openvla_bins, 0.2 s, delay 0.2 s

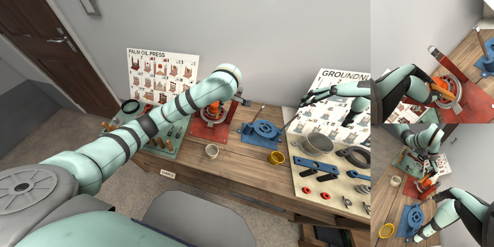R 374 -28 335, 5 58 81, -67 -58 46, 81, tips 13 -10 103, 18 89 104, 3 90 105. L 146 -78 510, 4 56 82, -31 79 -53, 6, tips 13 -26 104, 13 -52 105, 6 -38 53. Base. Head 18 46. Camera 569, -5 -58 -81

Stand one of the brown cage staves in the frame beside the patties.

128 128 128 128 128 128 255 128 128 128 128 128 128 128 128 128 135 114 141 128 128 128 0 128 128 128 128 128 128 128 128 128 128 128 128 128 128
